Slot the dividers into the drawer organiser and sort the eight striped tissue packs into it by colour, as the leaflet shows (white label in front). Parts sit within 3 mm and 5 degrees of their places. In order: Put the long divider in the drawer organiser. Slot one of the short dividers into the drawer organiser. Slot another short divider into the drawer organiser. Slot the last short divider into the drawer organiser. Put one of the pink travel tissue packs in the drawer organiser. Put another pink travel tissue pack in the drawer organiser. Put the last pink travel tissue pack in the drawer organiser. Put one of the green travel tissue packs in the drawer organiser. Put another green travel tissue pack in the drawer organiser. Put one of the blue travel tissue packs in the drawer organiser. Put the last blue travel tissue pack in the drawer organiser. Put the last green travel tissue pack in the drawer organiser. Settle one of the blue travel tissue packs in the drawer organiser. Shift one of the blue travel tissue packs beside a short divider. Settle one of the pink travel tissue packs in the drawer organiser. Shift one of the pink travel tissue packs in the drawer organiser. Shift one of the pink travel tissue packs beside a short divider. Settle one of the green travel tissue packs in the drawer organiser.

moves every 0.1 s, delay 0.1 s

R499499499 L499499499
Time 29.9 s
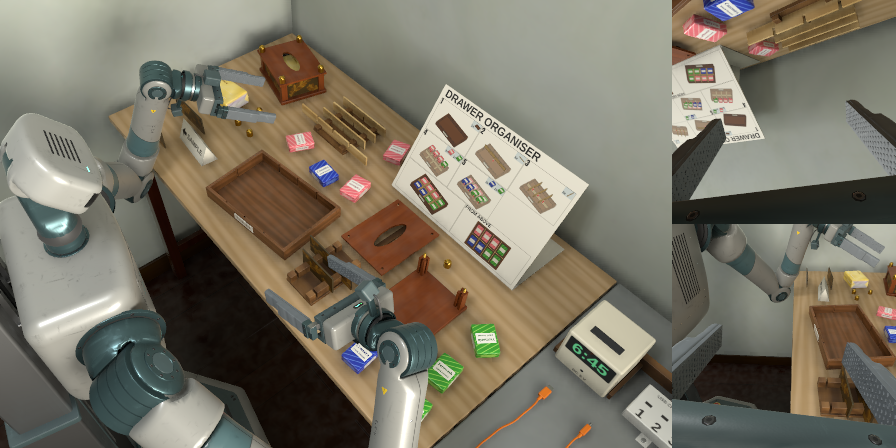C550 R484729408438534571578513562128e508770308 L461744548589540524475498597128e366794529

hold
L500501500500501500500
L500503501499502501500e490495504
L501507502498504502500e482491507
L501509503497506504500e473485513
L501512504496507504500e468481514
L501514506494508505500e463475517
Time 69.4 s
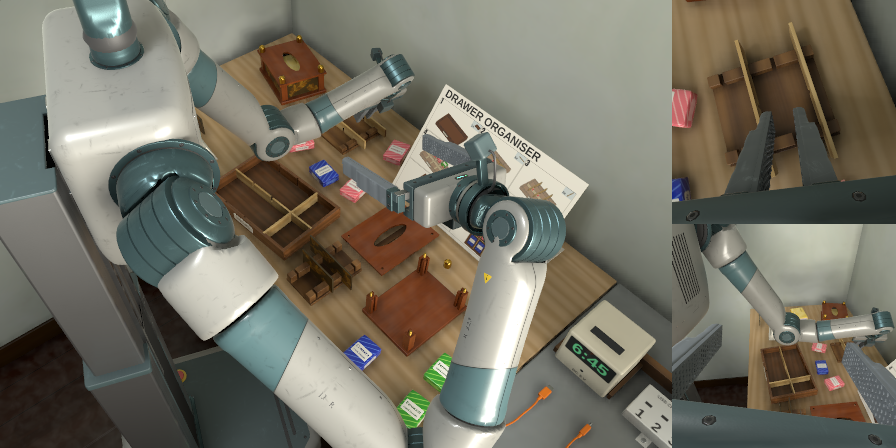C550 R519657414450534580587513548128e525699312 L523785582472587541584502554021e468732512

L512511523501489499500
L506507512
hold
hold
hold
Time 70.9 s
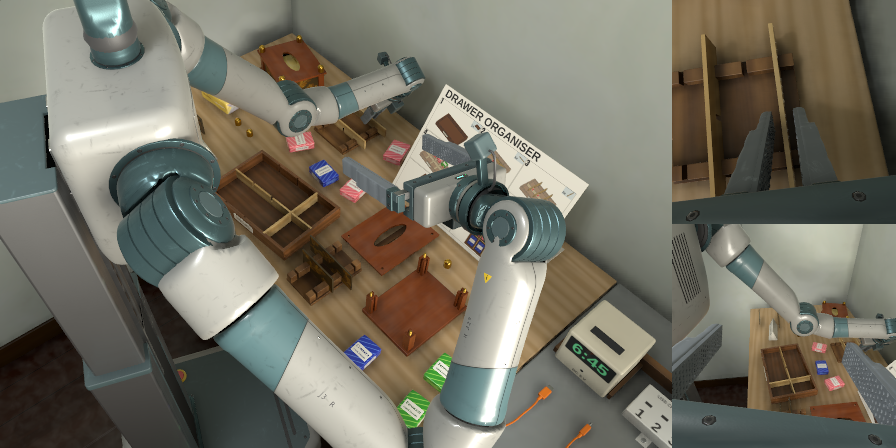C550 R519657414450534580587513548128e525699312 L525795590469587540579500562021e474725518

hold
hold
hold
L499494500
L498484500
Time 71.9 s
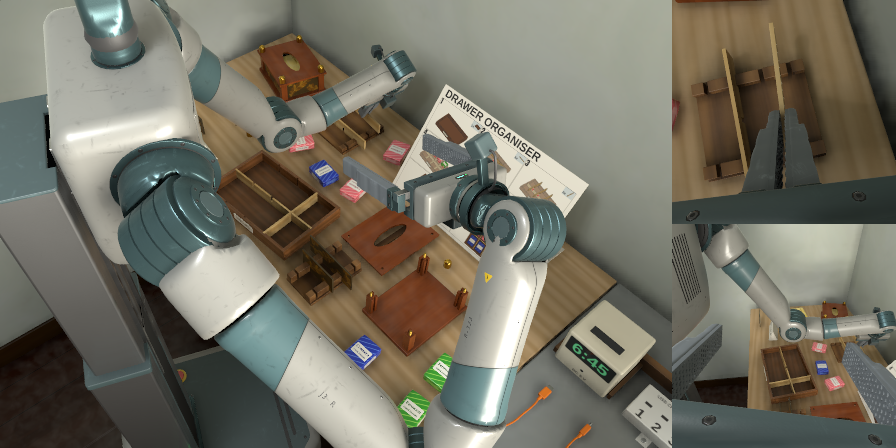C550 R519657414450534580587514548128e525699312 L520786584476587543586498551004e466732513

L460487456501523501500
L460491456501523501500
L460493455501524501500
L460494455500524501500e431517481
L460495454500524501500e430512484
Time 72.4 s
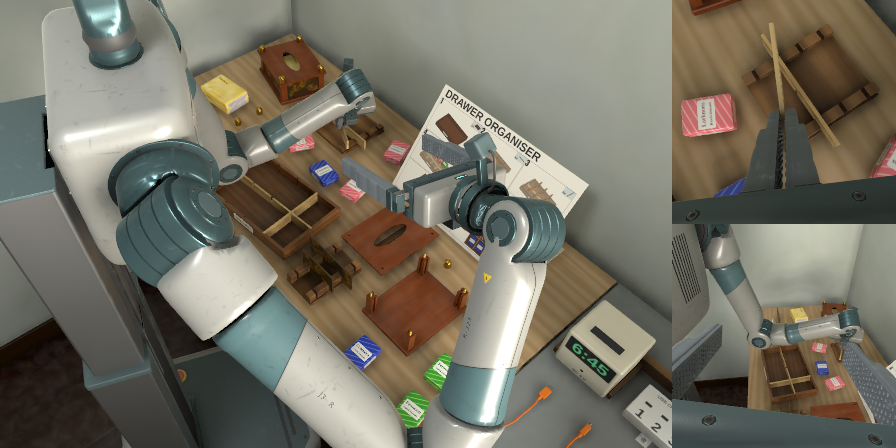C550 R519657414450534580587513548128e525699312 L504781565492586551598498519004e436747502

L460496454500523501500e429507486
L460498453501523501500e428503486
L460499453501523500500e426498487
L460501453501524500500
L460501453500524500500
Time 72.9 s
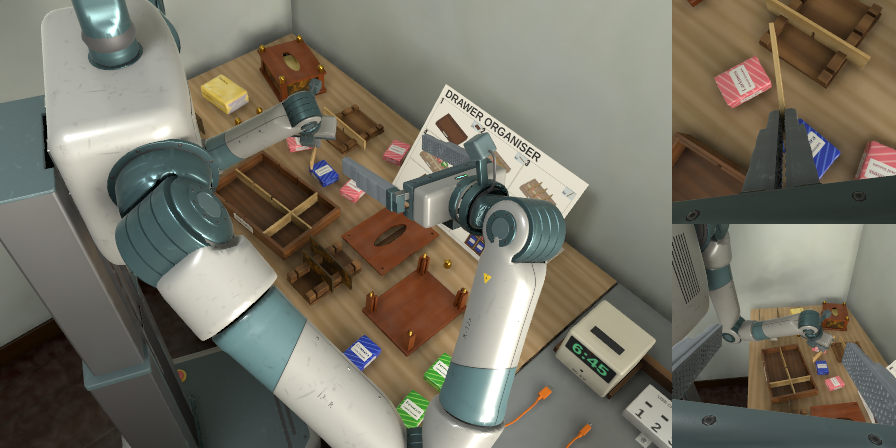C550 R519657414450534580587513548128e525699312 L485779543512585552598499480004e398749494

L461503453500524500500
L461504453500523500500e426476497
L461506452501523500500
L461508453501523500500
L462511455500523500500
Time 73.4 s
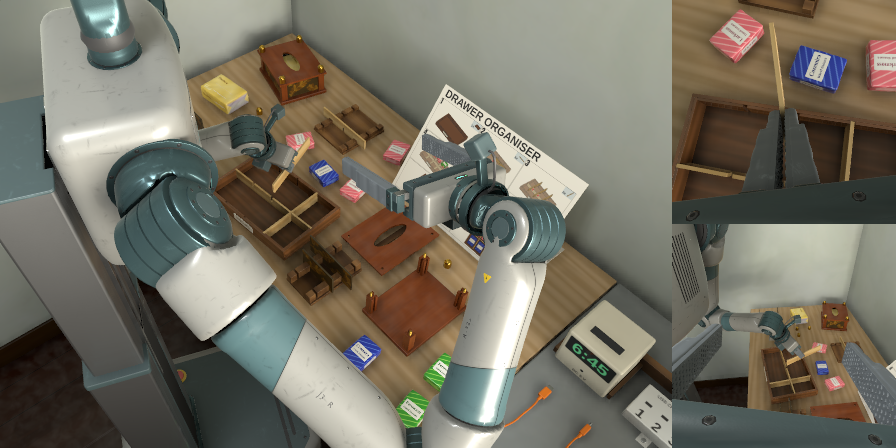C550 R519657414450534580587513548128e525699312 L468781523529584546585500447004e365739492

L467513460500521500500
L475514469500517500500e459471509
L483511480500511500500e475481508
L491507490
hold
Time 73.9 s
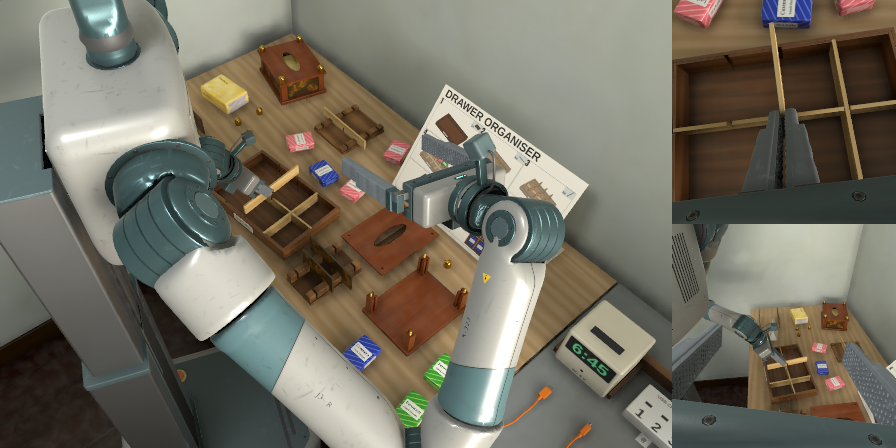C550 R519657414450534580587513548128e526699312 L458786510538584538571500429004e348728495

hold
hold
hold
L499499499
L500498498
L501498498
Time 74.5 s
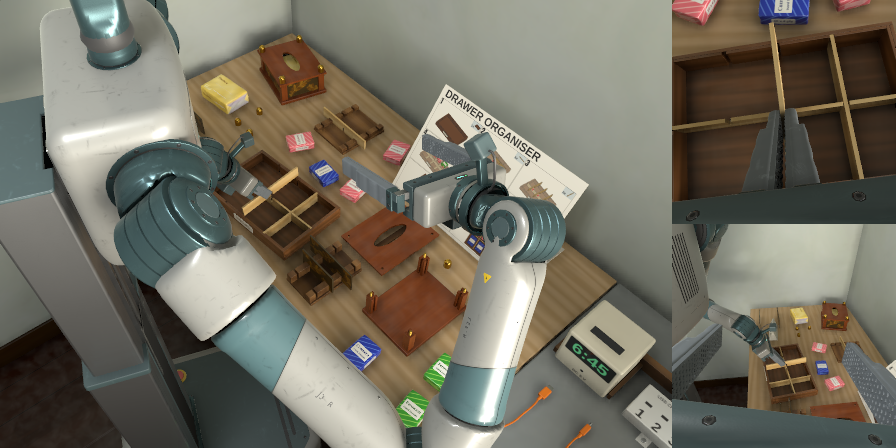C550 R519657414450534580587513548128e526699312 L458786510538584538571500429004e348728495

L501499499
L500502500
L499504500
L498505500
L497505499
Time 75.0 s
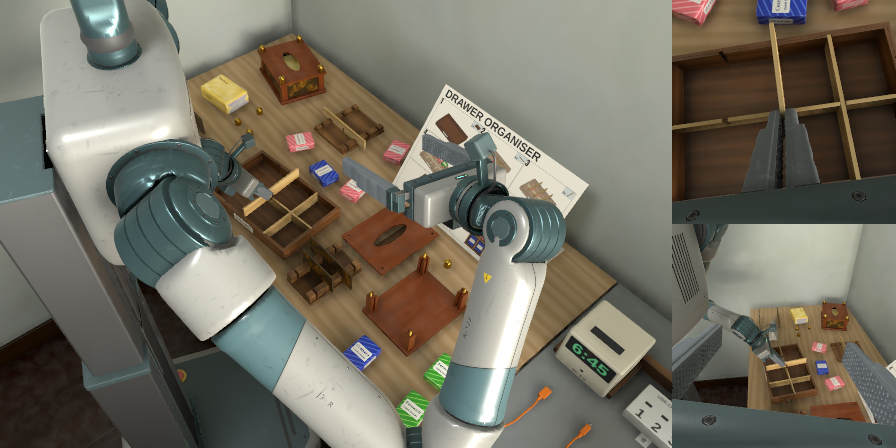C550 R519657414450534580587513548128e526699312 L459787509538584538571500429004e348728494

L497504499
L498504499499500501500
L499505500498500502500
L499506500497500503500
L499507500
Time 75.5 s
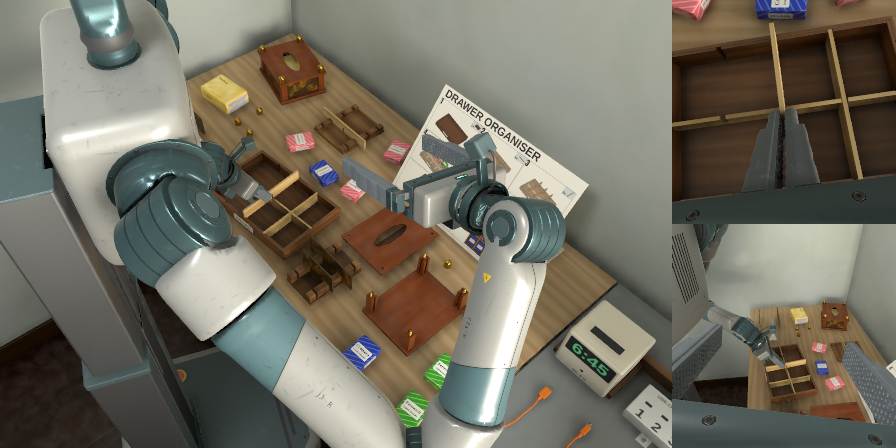C550 R519657414450534580587513548128e526699312 L458789509537585537571500429004e349729494

L499507500
L499507500499500500500
L499507501
L499507501
L500507501
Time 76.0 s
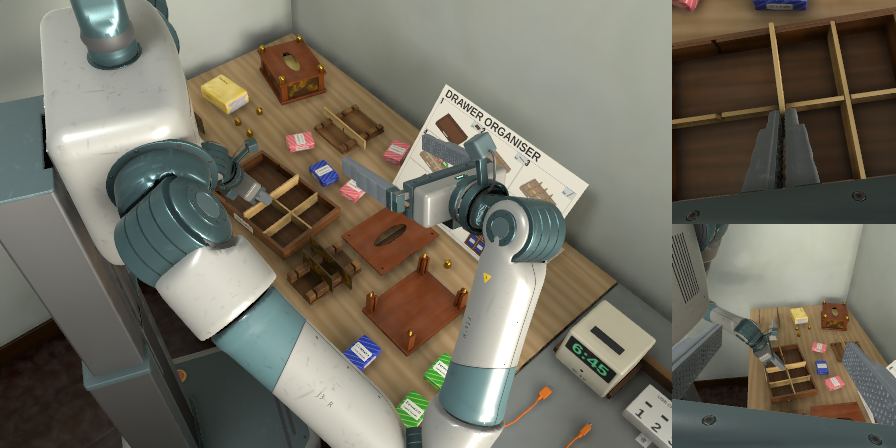C550 R519657414450534580587513548128e526699312 L458792509536586535571500429004e350729495

L500506500
L500506500
L499507500
L499507500
hold
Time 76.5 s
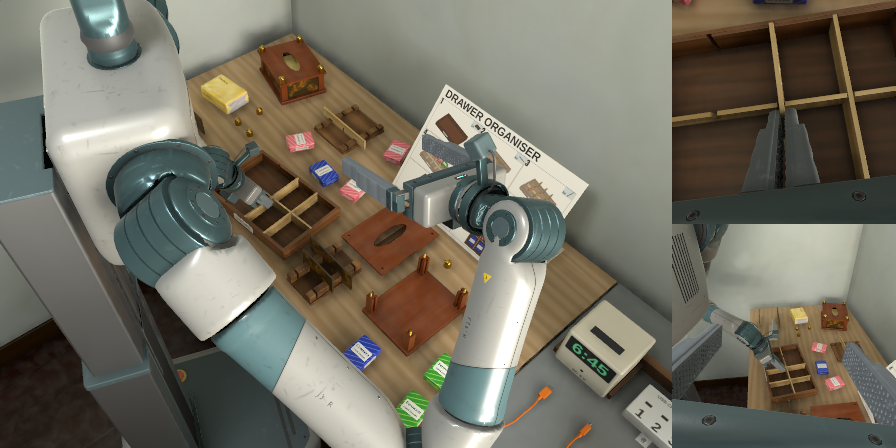C550 R519657414450534580587513548128e526699312 L459796509536586535571500430004e350729494

hold
L499500500
hold
hold
hold
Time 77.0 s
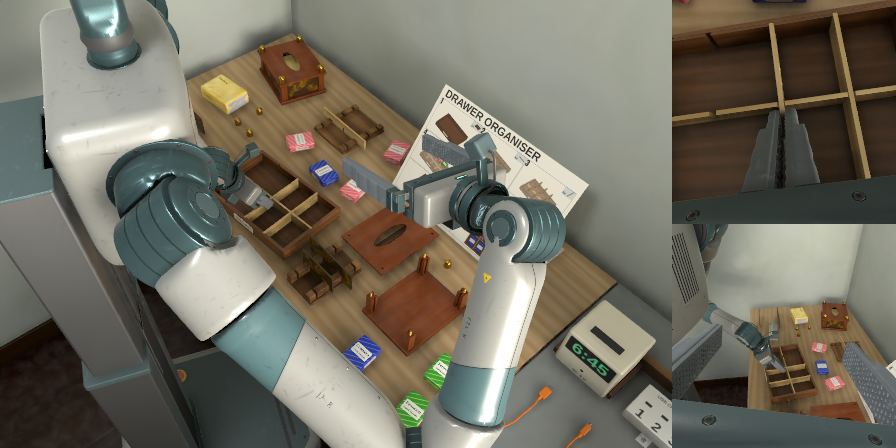C550 R519657414450534580587513548128e526699312 L459796509536586535571500430004e350729494

hold
hold
L499500500500500500514
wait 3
L499495501
L499485501
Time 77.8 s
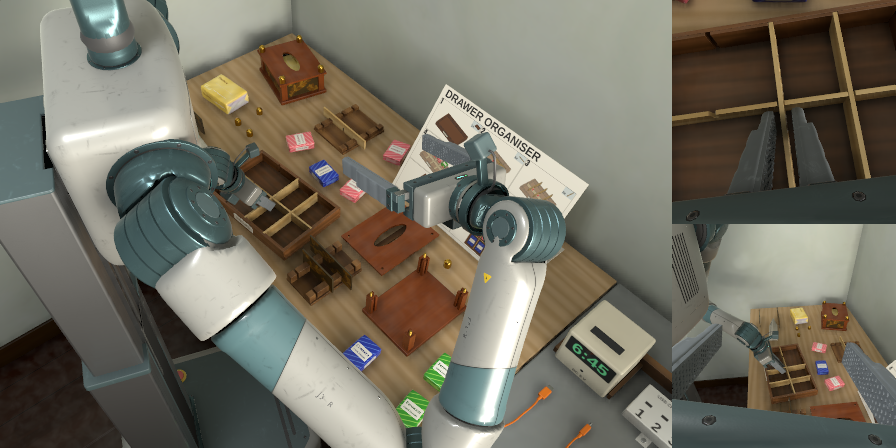C550 R519657414450534580587513548128e526699312 L459796509536586535571500430018e350729494

L502477504500498500500
L507474511501493500500
L515476521501487500500
L522479530502482500500
L527482536502478500500e555533488
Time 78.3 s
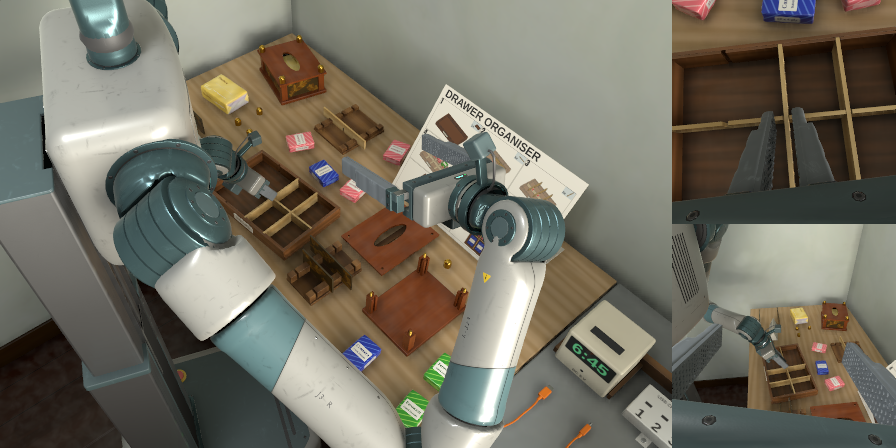C550 R518657414450534580587513548128e526699312 L462786514532586539577500437018e357735491

L529486540503476500500
L529489541503476500500
L529491541503476500500
L529492541503476500500
L529493541503476500500e572518502
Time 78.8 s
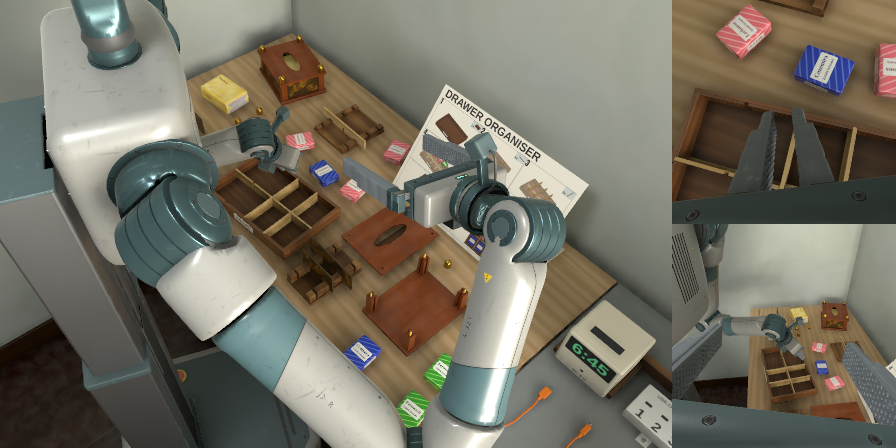C550 R519657414450534580587513548128e526699312 L475781531516584551594502467018e385747487

L529495540502476500503e571513506
L529497540502476500500e571508509
L530498540503476500500
L530499540503477500500
L530500539503477500500e571497505
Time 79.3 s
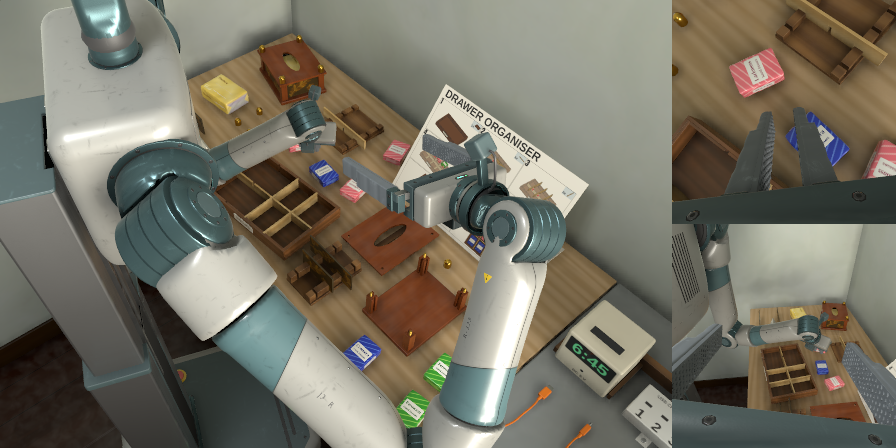C550 R519657414450534580587513548128e525699312 L488780548496583556600503503021e416751490

L529501540503477500500e573493500
L529503538503477500500e575488497
L529505538503477500500
L529507536503477499500
L528510535503477499500
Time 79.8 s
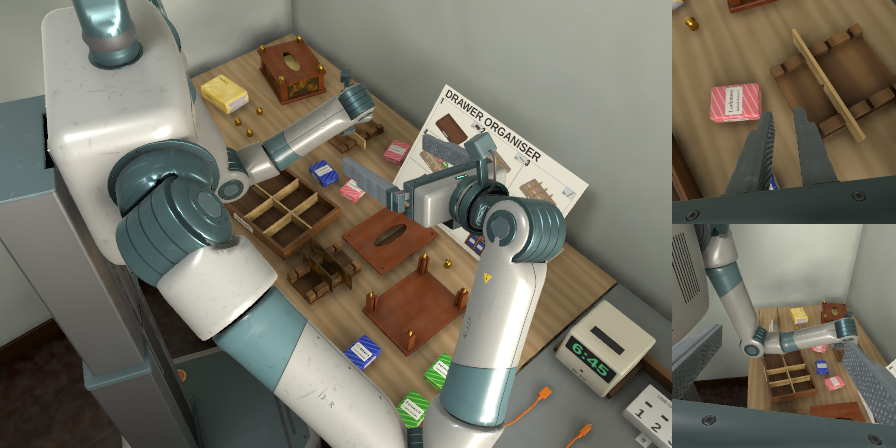C550 R519657414450534580587513548128e525699312 L502781565476580555593503538021e447746492

L525512532502479499500
L519513526502483499500
L512511518501489499500
L505507509501494499500
hold
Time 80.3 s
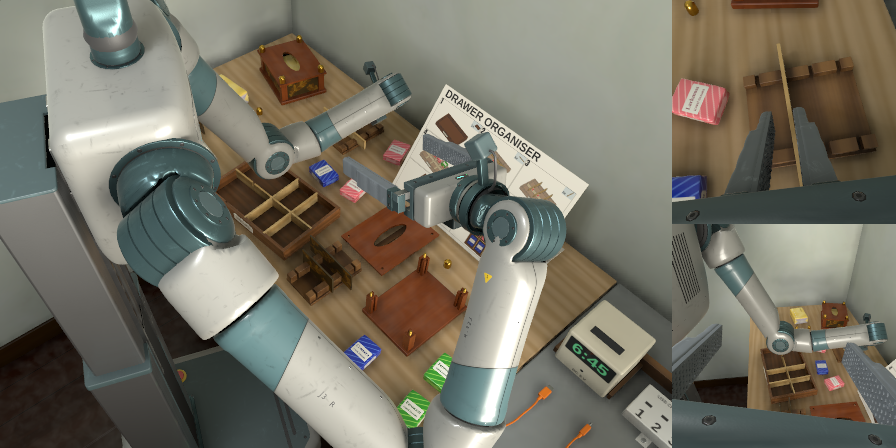C550 R519658414450534580587513548128e525699312 L511786576462579548579501561021e464737500

hold
hold
hold
L498508503500501500500
L496516505
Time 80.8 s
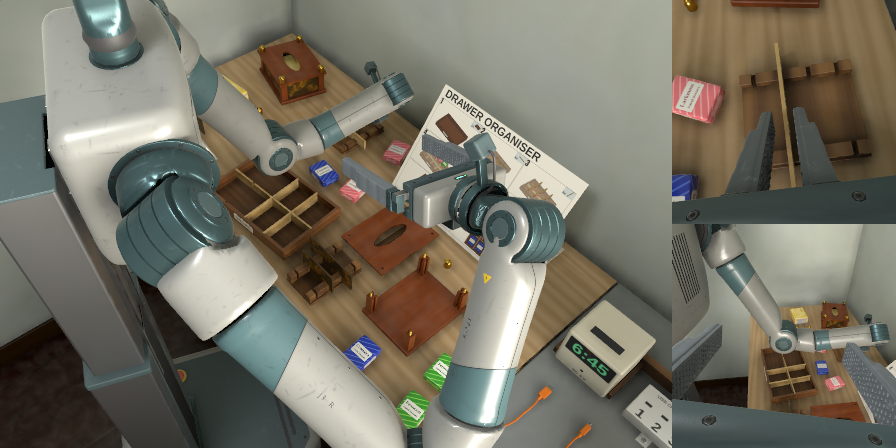C550 R519657414450534580587513548128e525699312 L512787576462579548579500562021e464737500

L495521505
L496520504
L498513502
hold
L499501500
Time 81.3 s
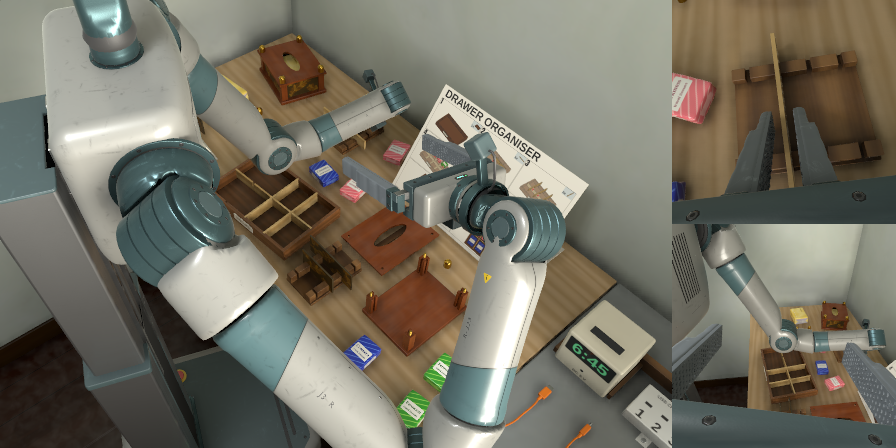C550 R519657414450534580587513548128e525699312 L511794578462579549579500561021e464737501

hold
L498500500500500500479
hold
hold
hold
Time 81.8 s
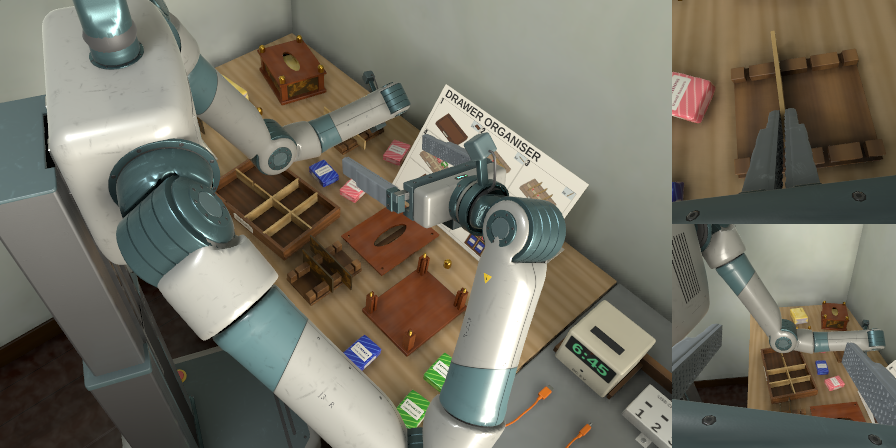C550 R519657414450534580587513548128e525699312 L511795578462579549579500561004e463737500

L499494501
L499484500
L495476497500504499500
L486473490500509499500
L476477483501516500500
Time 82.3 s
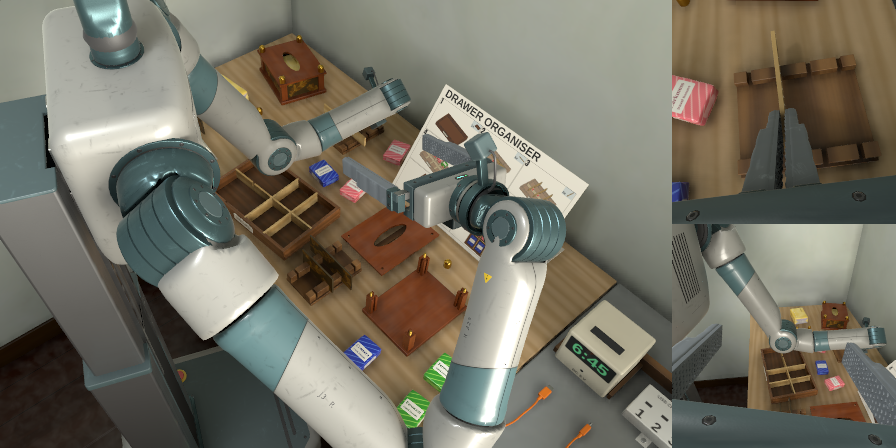C550 R519658414450534580587514548128e525699312 L510790577464579549580500559004e460739498

L468480476501520501500e443526478
L464484472501522501500
L462487470501523501500
L461490469501523500500
L461492469501524500500
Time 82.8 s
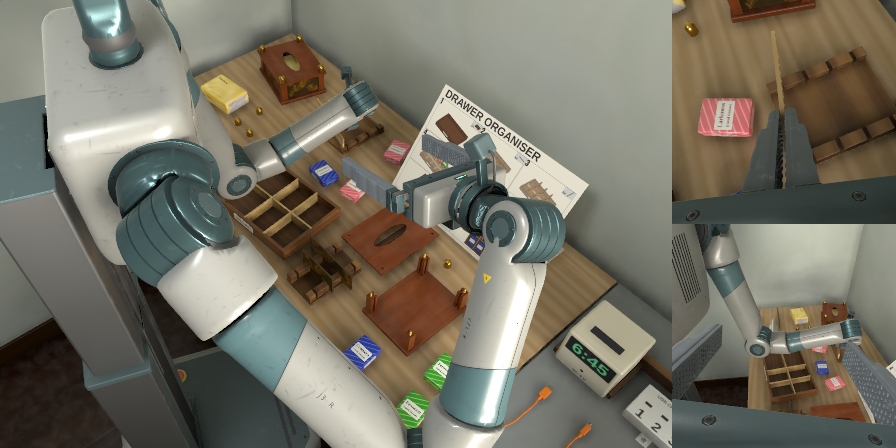C550 R518657414450534580587513548128e525699312 L498782568479579558593499536004e439748490

L461493469501524500500e424507485
L461494469501523501500e422502489
L461496469501523501500
L461498468500523500500
L462499468500524500500
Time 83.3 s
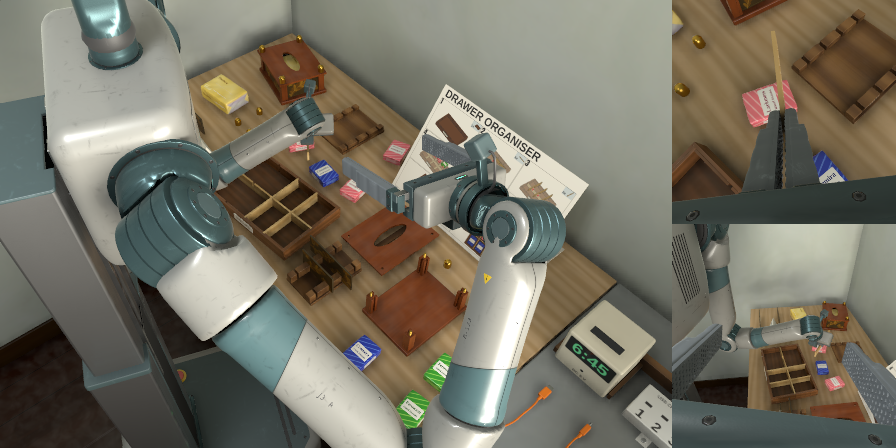C550 R519657414450534580587513548128e525699312 L482779554500577563600499501004e405751483

L462499467500524500500e416478497
L462500467501524500500e415471501
L461502467501523500500e416464505
L462504467501523500500
L462506466500524500500
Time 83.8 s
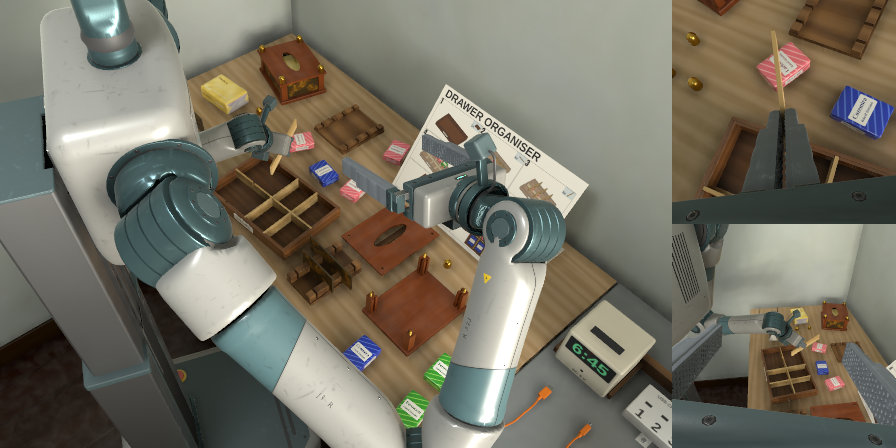C550 R519657414450534580587513548128e525699312 L465779540522577560594500466004e368741482

L463508466500524500500
L464511467500523499500
L468513471500520499500e448452514
L475513477500516499500e463462514
L483511486500511500500e478476512
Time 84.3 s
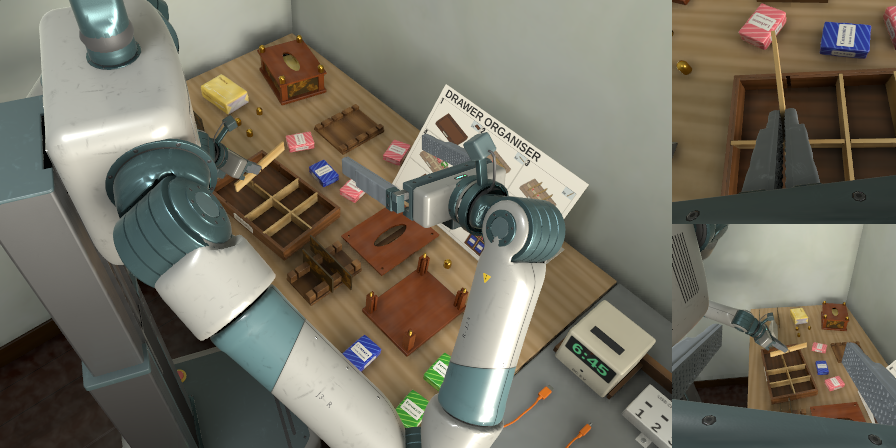C550 R518657414450534580587513548128e525699312 L450783526541576550577500436004e338720486

Le490487506
hold
L499500499
hold
hold
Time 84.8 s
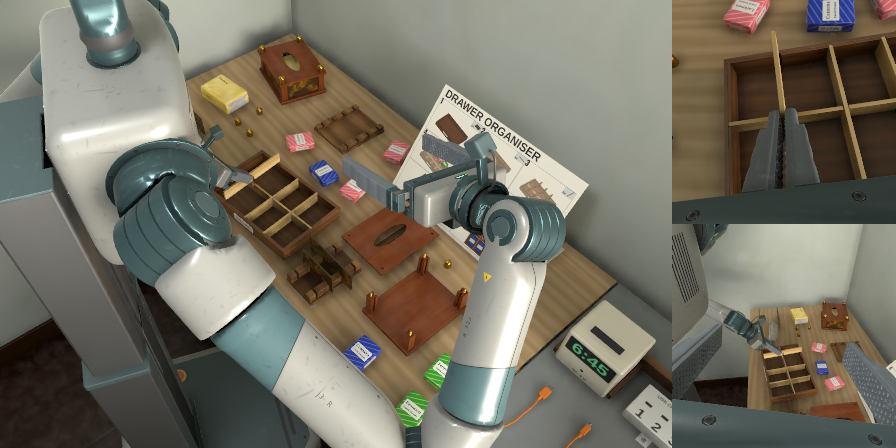C550 R519657414450534580587513548128e525699312 L446786522546576546570500429004e332713489

hold
L499499498
L499500497
hold
L499502499500500499500
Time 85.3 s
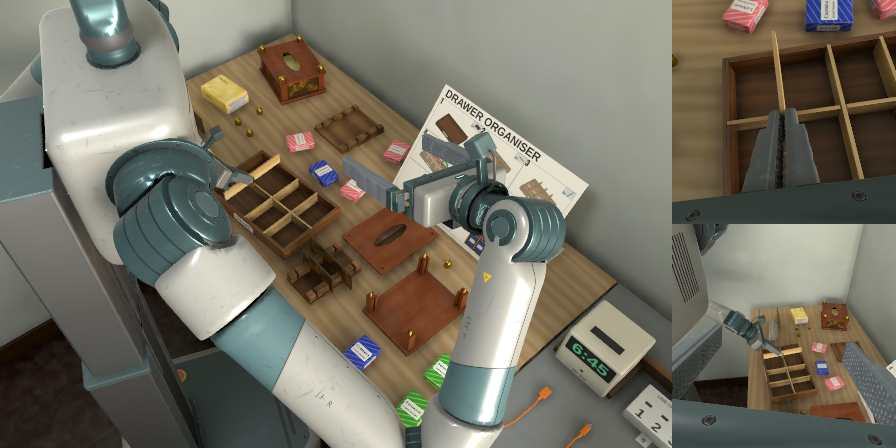C550 R519657414450534580587513548128e525699312 L446786522546576546571500429004e332713489

L499504500
L498505500
L498505499
L497504499
L497504499499500502500
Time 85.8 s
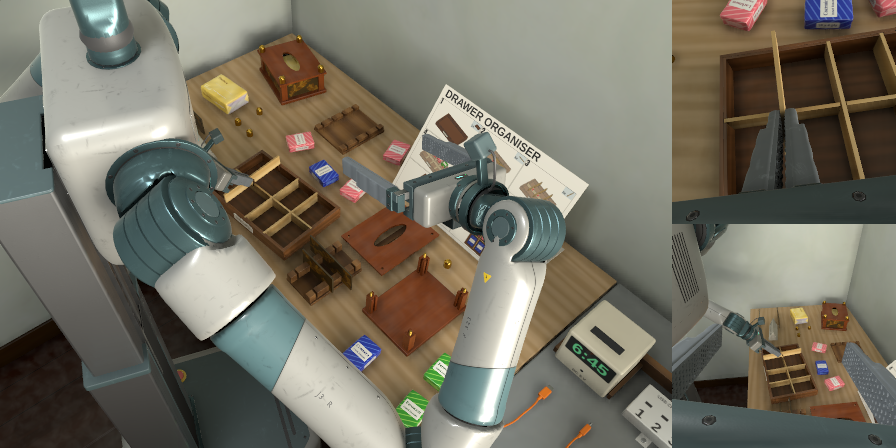C550 R519657414450534580587513548128e525699312 L446788521547576546571499429004e332714487

L498506499497500503500
L498507499
L498508499
L498508499498500501500
L499508499
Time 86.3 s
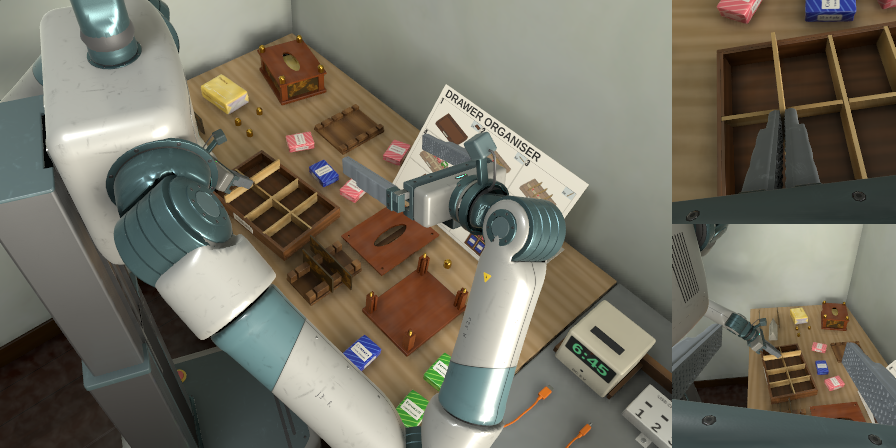C550 R519657414450534580587513548128e525699312 L446790522544578544571500429004e334715489

L499508500
L499508500
L499507500
L499507500
L499507500
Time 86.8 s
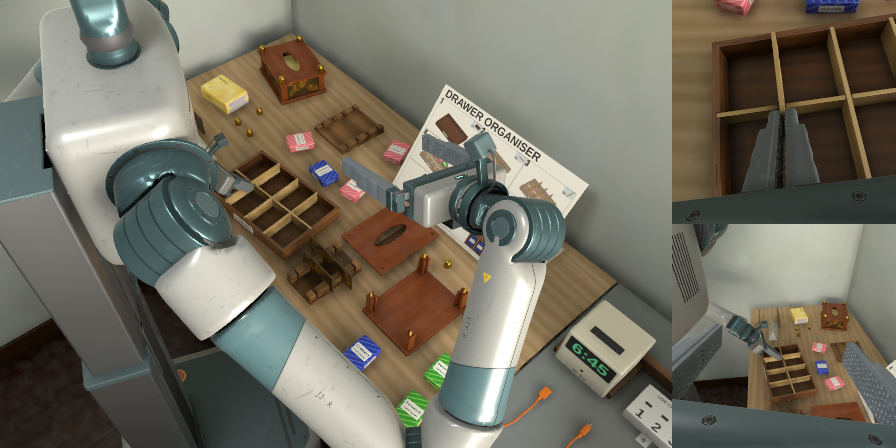C550 R519657414450534580587513548128e525699312 L446794522544579544571499430004e335716489

L499507500
L499506500
hold
L499503500
hold
hold
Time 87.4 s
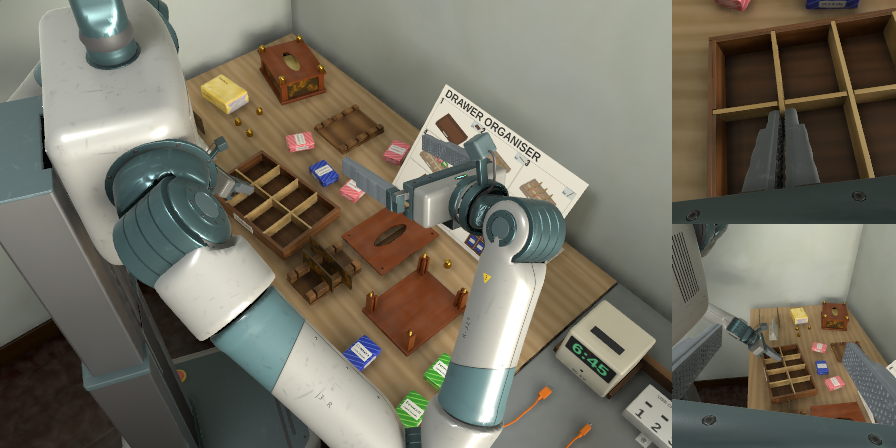C550 R519658414450534580587513548128e525699312 L446795522544578544571499430004e335717488

L499500501500500500500
hold
hold
hold
L499500500
hold
hold
hold
L499500500500500500514
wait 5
L499498501
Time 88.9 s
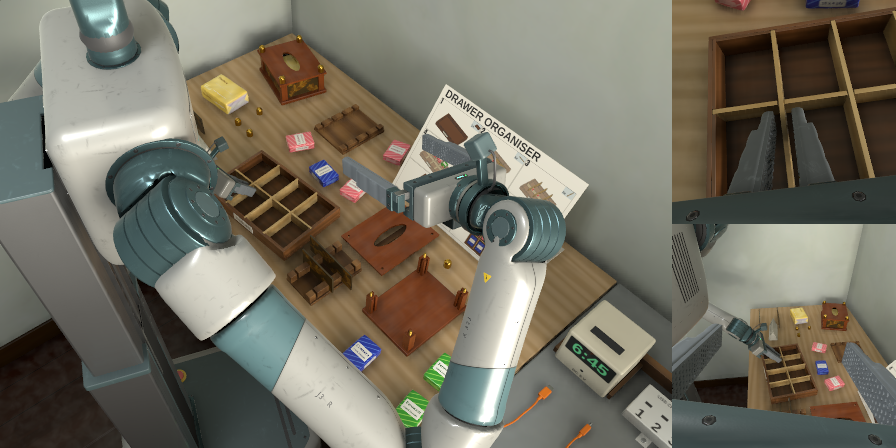C550 R519657414450534580587513548128e525699312 L446796521544578544571500430018e335717487

L499490500
L501481500499500500508
L513473501500500500500
L528471503501499499512
L546475504502498498500e536535501
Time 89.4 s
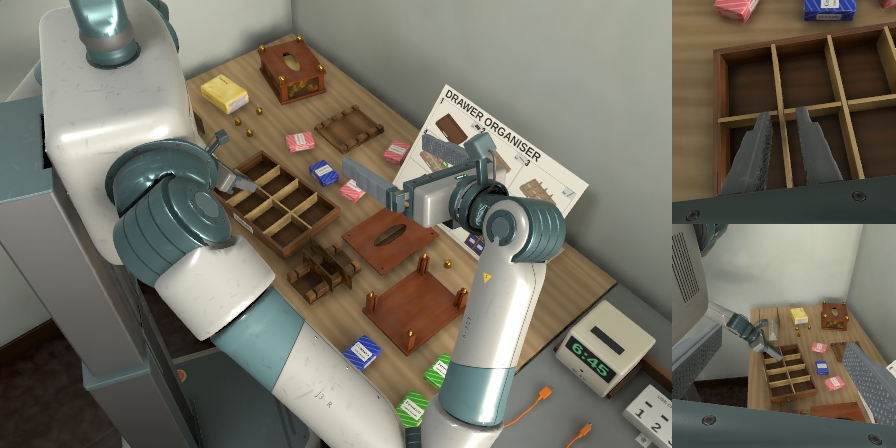C550 R519657414450534580587513548128e525699312 L448789522544578544571500430038e335716489

L558480505503497498512e551546498
L565486505503497498500e562550496
L568491505503497497512e568548493
L569496505503497497500e570543492
L569499505503497497509e571537492
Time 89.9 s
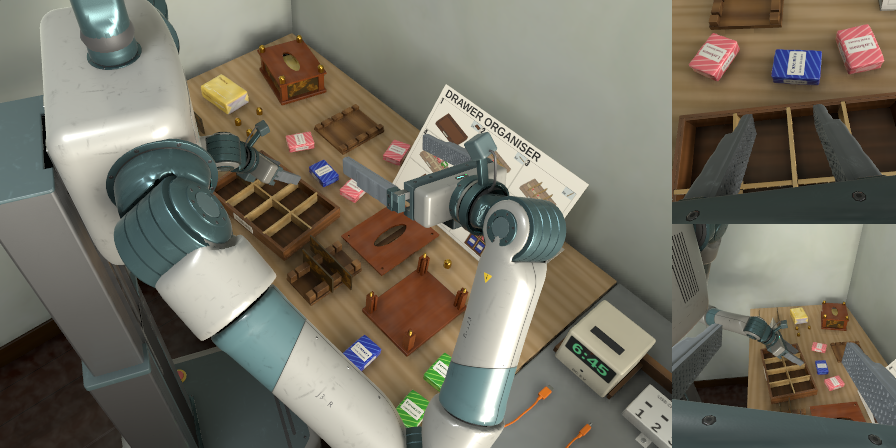C550 R519658414450534580587514548128e526699312 L477782524545575550574500433062e362738487

L568503505504497497500e571531493
L567506505503497497500e570525493
L565512505503497497500e566520493
L561515505503497497500e561515494
L548518504502498497500
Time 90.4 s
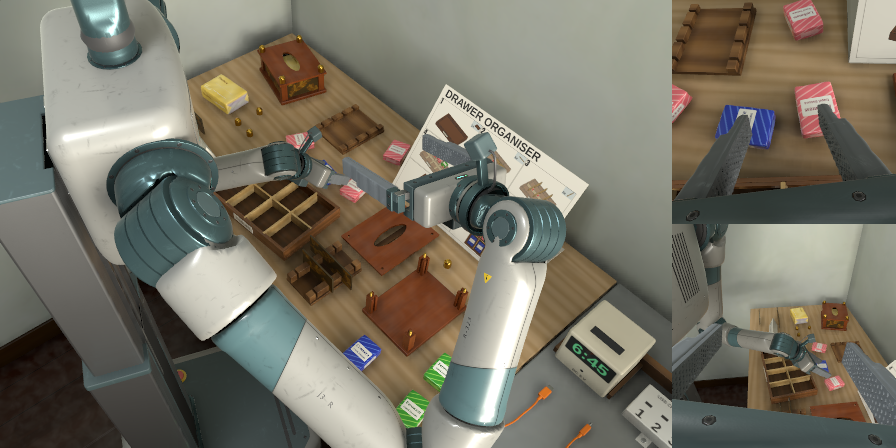C550 R519657414450534580587513548128e525699312 L507786525545570556578500437071e392749483

L534516503502498498500
L517512502
hold
hold
hold
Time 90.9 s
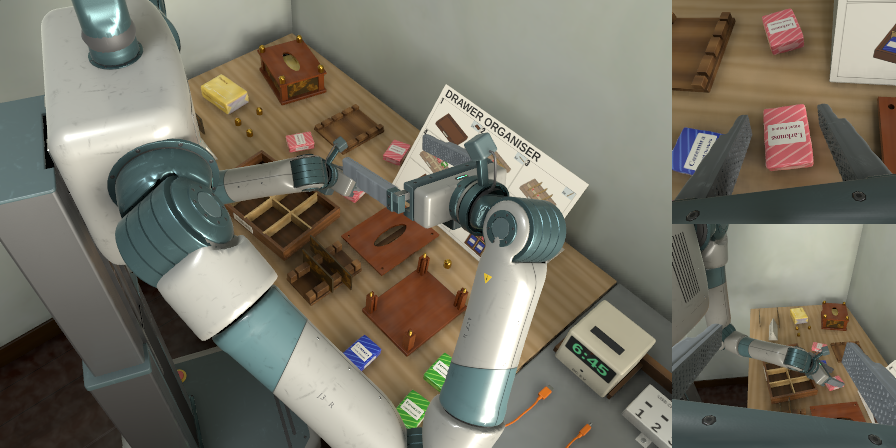C550 R519657414450534580587513548128e525699312 L516790526545568558579500439071e401750482

hold
L501505503500501499500
L502511505500502499500
L502516505
L501515503
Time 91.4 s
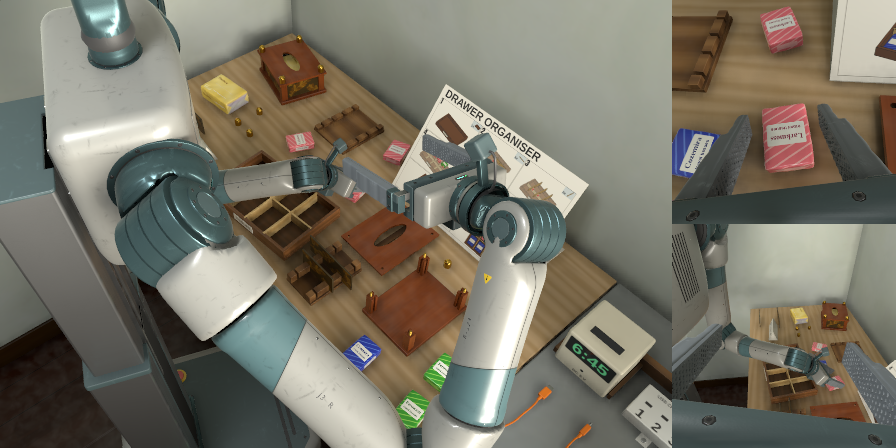C550 R519657414450534580587513548128e525699312 L517794527546568557578500437071e400750483

L500510501
hold
hold
hold
L498500501500500500468
